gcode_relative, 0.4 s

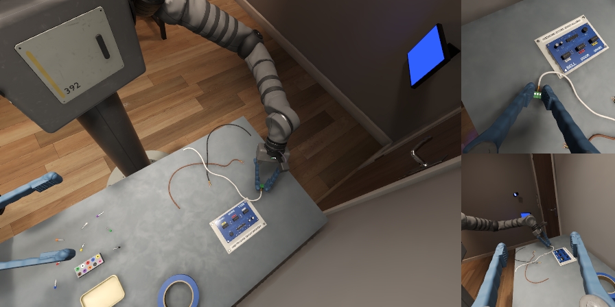R 337 -235 339, 46 89 -7, 89 -46 -3, 124. L 588 180 30, 27 -41 -87, -83 -55 0, 14. Camera 574 -141 769, -18 42 -89, 78 62 13

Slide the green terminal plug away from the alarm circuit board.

T2 G91 G1 X0.9 Y4.8 Z0.1 A0.1 B0.2 C-15.9 S0.3
